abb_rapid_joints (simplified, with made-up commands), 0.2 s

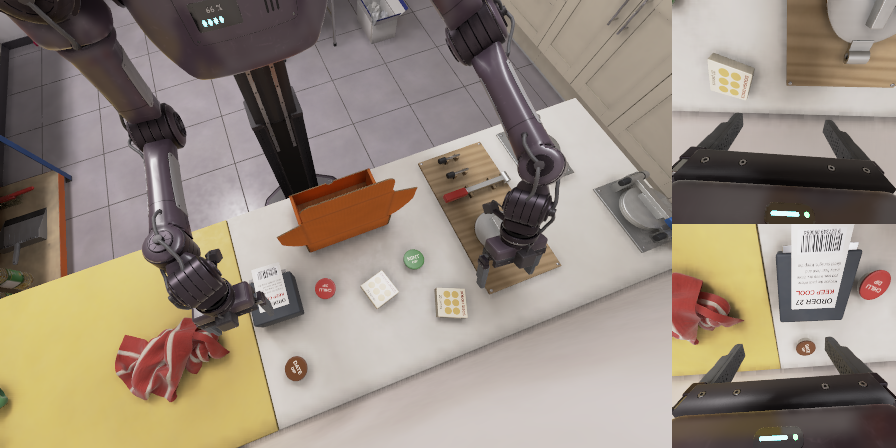R joints -4 4 1 101 -25 -81 25, 482 -220 161, 26 0 -97, 0 100 0, 110. L joints 18 40 -20 68 -40 -32 53, 592 379 127, 48 -4 -88, 8 100 0, 110. Torso joints 945. Base. Camera 597 -7 847, -35 8 -93, 34 94 -5
T_ROB_R: MoveAbsJ [-4.1,3.9,1.3,100.9,-24.9,-80.7,24.6], v10, fine, tool0;
T_ROB_R: g_MoveTo 110.0;
T_ROB_L: MoveAbsJ [17.9,39.6,-19.9,68.2,-40.4,-31.8,52.6], v10, fine, tool0;
T_ROB_L: g_MoveTo 110.0;
Set_torso [945.1];
Set_base [0.0,0.0,0.0];

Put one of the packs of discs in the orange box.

T_ROB_R: MoveAbsJ [-4.2,3.9,1.3,101.0,-24.9,-80.7,24.6], v40, fine, tool0;
T_ROB_L: MoveAbsJ [17.7,39.7,-19.9,68.4,-40.4,-31.8,52.7], v40, fine, tool0;
Set_base [8.9,-1.0,0.1];
